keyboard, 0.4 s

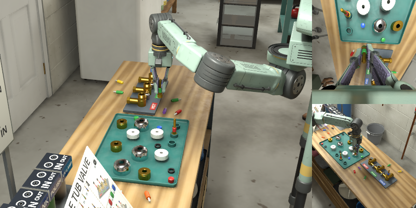R 24 721 1475, 1 100 -1, -99 1 12, 12. Camera 869, 1 47 88, 100 -1 0

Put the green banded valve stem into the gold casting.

> a23 f6 w94 x4
